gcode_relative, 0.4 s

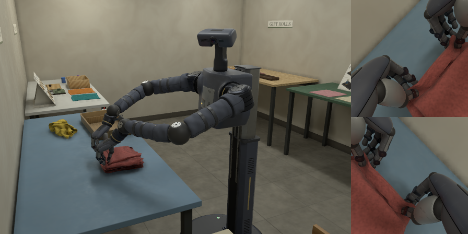R 642 -201 71, -1 10 -99, 93 37 3, 4, tips 15 38 125, 18 56 127, 4 58 125, -13 52 122, -29 53 110. L 639 -70 70, 0 -11 -99, -94 33 -4, 3, tips 18 -37 125, 26 -56 127, 4 -55 125, -13 -52 122, -29 -53 110. Base. Camera 818 1359 724, -34 -89 -30, -93 36 -1

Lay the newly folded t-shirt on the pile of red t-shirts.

T1 G91 G1 X0.0 Y0.0 Z0.0 A0.0 B0.0 C0.0 S37.6
T1 M100 (thumb) -0.8 -26.8 3.7
T1 M100 (index) 1.4 21.0 0.1
T1 M100 (middle) -0.3 10.0 1.6
T1 M100 (ring) 1.4 8.4 -1.3
T1 M100 (little) 1.3 10.9 -0.8
T2 G91 G1 X0.0 Y0.0 Z0.0 A0.0 B0.0 C0.0 S36.6
T2 M100 (thumb) -2.4 26.4 3.0
T2 M100 (index) -0.7 -14.1 -1.2
T2 M100 (middle) -0.2 -11.4 0.1
T2 M100 (ring) 1.3 -8.4 -1.1
T2 M100 (little) 2.4 -9.5 -1.7
